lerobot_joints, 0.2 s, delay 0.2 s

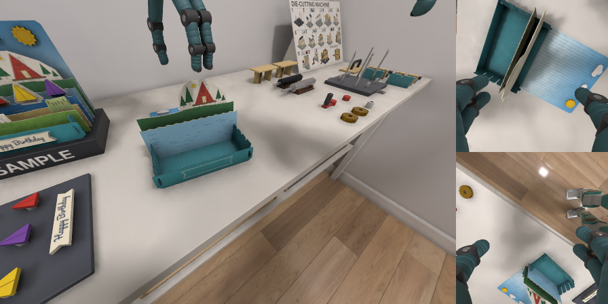R joints 99 65 -69 111 101 -91 -105, 430 -164 238, 3 2 -100, -99 11 -3, 104, tips 0 -62 146, 12 60 147, -12 59 147. L joints 89 56 -67 95 97 -91 -64, 479 159 169, -8 -6 -100, 52 85 -9, 104, tips 0 62 146, 12 -59 147, -12 -60 147. Torso joints 472. Base. Head 11 43. Camera 189 16 229, 72 14 -68, 19 -98 0
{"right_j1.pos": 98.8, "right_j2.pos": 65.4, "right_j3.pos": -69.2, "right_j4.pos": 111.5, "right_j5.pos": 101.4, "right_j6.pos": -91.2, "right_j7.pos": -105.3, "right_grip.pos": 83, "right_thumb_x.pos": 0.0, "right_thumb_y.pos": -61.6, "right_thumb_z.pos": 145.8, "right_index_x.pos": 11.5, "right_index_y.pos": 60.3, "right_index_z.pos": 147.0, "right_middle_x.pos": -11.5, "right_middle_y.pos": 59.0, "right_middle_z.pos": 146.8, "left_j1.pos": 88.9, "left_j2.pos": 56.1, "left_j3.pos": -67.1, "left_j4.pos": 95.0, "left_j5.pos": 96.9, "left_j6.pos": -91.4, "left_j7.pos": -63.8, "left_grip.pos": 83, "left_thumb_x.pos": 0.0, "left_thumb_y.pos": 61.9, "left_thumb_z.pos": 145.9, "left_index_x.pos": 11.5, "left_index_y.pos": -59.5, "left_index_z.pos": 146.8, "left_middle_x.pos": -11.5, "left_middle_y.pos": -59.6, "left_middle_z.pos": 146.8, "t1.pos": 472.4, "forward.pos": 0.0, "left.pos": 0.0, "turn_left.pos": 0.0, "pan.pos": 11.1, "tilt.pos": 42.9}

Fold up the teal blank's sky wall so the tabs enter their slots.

{"right_j1.pos": 97.8, "right_j2.pos": 53.6, "right_j3.pos": -73.8, "right_j4.pos": 114.1, "right_j5.pos": 91.6, "right_j6.pos": -83.3, "right_j7.pos": -76.6, "right_grip.pos": 61, "right_thumb_x.pos": 0.0, "right_thumb_y.pos": -50.3, "right_thumb_z.pos": 146.0, "right_index_x.pos": 11.5, "right_index_y.pos": 42.0, "right_index_z.pos": 145.0, "right_middle_x.pos": -11.5, "right_middle_y.pos": 40.7, "right_middle_z.pos": 141.8, "left_j1.pos": 89.8, "left_j2.pos": 55.8, "left_j3.pos": -68.3, "left_j4.pos": 86.0, "left_j5.pos": 96.4, "left_j6.pos": -91.5, "left_j7.pos": -39.3, "left_grip.pos": 60, "left_thumb_x.pos": 0.0, "left_thumb_y.pos": 50.8, "left_thumb_z.pos": 145.0, "left_index_x.pos": 11.5, "left_index_y.pos": -40.2, "left_index_z.pos": 141.7, "left_middle_x.pos": -11.5, "left_middle_y.pos": -40.6, "left_middle_z.pos": 141.7, "t1.pos": 472.5, "forward.pos": 0.0, "left.pos": 0.2, "turn_left.pos": 0.0, "pan.pos": 11.1, "tilt.pos": 42.8}
